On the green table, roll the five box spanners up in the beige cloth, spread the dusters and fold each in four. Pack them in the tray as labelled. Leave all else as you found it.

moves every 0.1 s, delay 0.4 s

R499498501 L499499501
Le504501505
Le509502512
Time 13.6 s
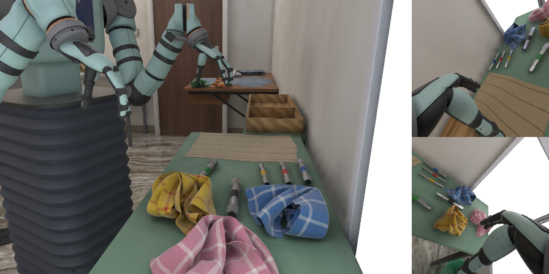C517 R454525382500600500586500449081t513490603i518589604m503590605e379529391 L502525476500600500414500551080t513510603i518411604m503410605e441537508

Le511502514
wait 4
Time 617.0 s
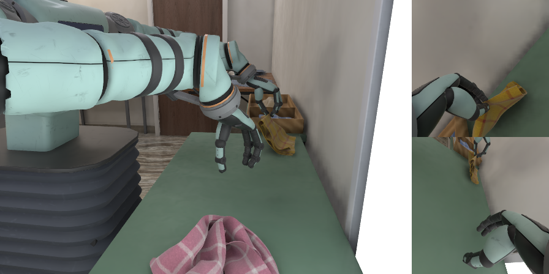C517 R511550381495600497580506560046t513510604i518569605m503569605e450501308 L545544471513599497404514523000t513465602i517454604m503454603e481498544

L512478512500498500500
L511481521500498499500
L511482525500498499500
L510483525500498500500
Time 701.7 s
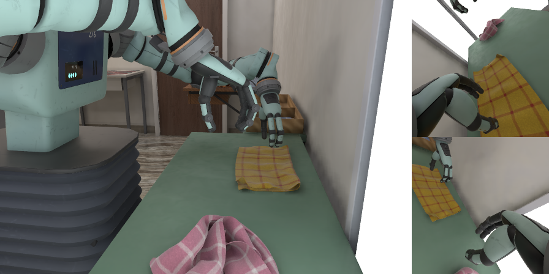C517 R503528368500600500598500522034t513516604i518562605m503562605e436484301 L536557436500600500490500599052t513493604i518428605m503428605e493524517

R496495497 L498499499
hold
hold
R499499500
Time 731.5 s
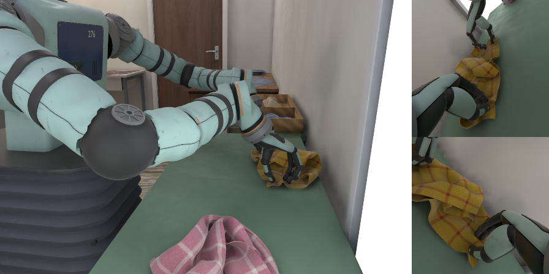C517 R537570406504600500600496509011t513530602i517551603m504556604e471527341 L535570454500600500438501579000t513466603i517455604m504454604e481526534

Rt500495502i501502501
Rt499494502
R499502499i500502501
R500502499t499494502i500503501
Rt499492502i500504501m500501501
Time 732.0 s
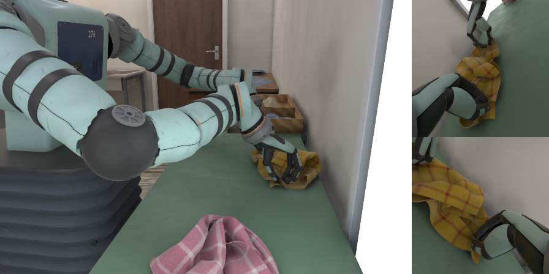C517 R537570406504600500600496509007t514533602i518550604m504554604e471527341 L535570454500600500438501579000t513466603i517455604m504454604e481526534

Rt499491502i500505501m500502501
Rt499491502i500505501
Rt499490502i500505501m500502501
Rt499489502m500502501
Rt500494502i500500501m500499501
R499502500t500499501i500499500m500499500
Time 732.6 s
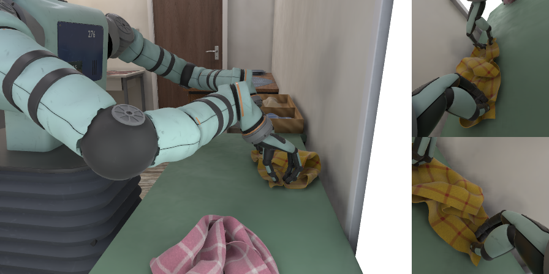C517 R538569406504600500600496509012t513530603i517553605m504554605e471527341 L535570454500600500438501579000t513466603i517455604m504454604e481526534

Rt501505499i500495498m500498499
R498501499t501512497i500491497m500496498
Ri500492498m500496499
hold
Rt501505498i500496499m500497500
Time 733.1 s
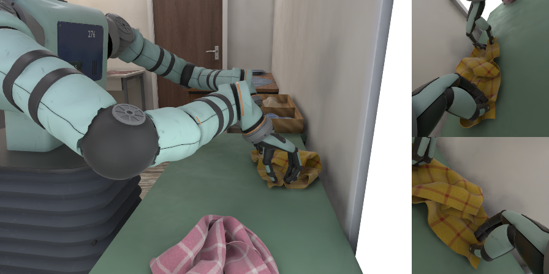C517 R537569407504600500600496509011t513530603i517552604m504553605e471527342 L535570454500600500438501579000t513466603i517455604m504454604e481526534

R499500500t501506498i500495499
hold
R499501500t500507498m500498500
Rt500506498
Rt500504499i500497499
hold
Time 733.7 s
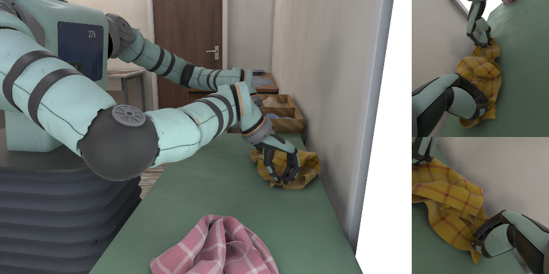C517 R537570406504600500600496509000t514536602i518547604m504548604e471527341 L535570454500600500438501579000t513466603i517455604m504454604e481526534

Rt501507497i499494498m500498499
Rt501508497
R499500500m500498499
hold
Ri500493498
hold
Rm500498500
hold
Rt501509497 L499500500
R499496499 L499495500501501500500
R499490499500501501500m500498499 L499490500
R499485499i499492497m500498499 L498486500
R498485499t501509496 L498484501
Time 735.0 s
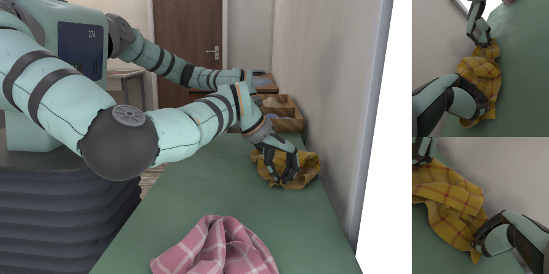C517 R537570406504600500600496509000t513536603i518547604m503547604e471527341 L535570454500600500438500579000t513466603i517455604m504454604e481526534

R497485500 L498485501500500501500
R498484499 L498485500
R498481499500500501500 L500481500
R498477498 L501477501
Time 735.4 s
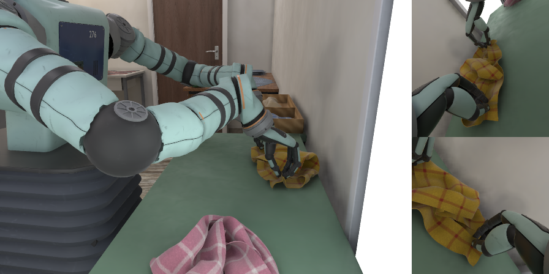C517 R537564406503600500600497508000t513536603i517547604m503546604e472525341 L534564454500600500439500579000t513465603i517455604m504455603e482523535

R497475498 L501475501
R497475498500501500500 L500475500500501500500
R497475498500501501500 L500475500
R497475498 L501475501
